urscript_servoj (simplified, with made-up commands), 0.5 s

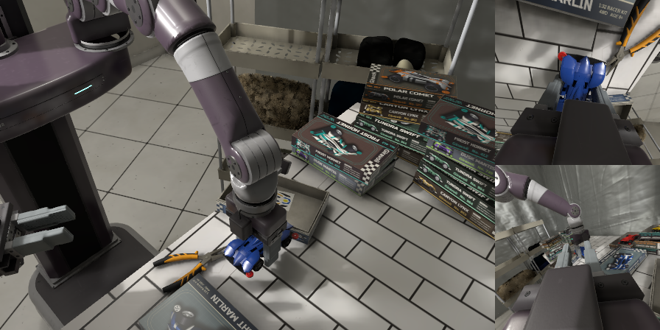R joints 27 55 33 107 -82 -103 -6, 424 -132 205, 61 77 18, 79 -59 -16, 27. L joints -10 70 2 59 -4 50 -79, 588 111 62, -2 5 -100, -100 2 2, 58. Torso joints 730. Camera 893 -230 670, -51 54 -67, 73 68 -1
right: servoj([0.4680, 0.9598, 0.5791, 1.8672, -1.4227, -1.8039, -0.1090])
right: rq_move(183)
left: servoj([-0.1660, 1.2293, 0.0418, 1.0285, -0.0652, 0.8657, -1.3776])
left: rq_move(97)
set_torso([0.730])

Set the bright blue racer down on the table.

right: servoj([0.4684, 0.9602, 0.5794, 1.8669, -1.4238, -1.8045, -0.1097])
left: servoj([-0.1653, 1.3929, 0.0209, 0.8797, -0.0646, 0.8674, -1.3797])
left: rq_move(124)
